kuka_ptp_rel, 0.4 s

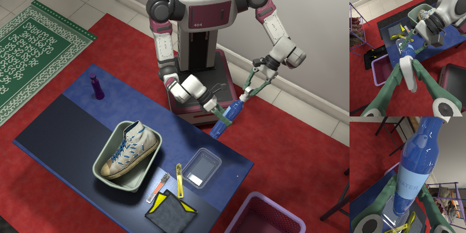R joints 29 2 99 -145 77 -73, 536 0 240, 58 61 -54, 78 -23 59, 41. L joints 46 29 105 -113 102 166, 478 91 350, 37 -61 -70, -85 -53 2, 19. Torso joints 460. Camera 1237 -305 1570, -49 6 -87, 16 99 -2

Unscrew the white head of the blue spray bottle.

R: GRIP(32.6)
L: PTP_REL {A1 0.10, A2 0.00, A3 -0.03, A4 0.09, A5 0.06, A6 0.38}
L: GRIP(30.4)
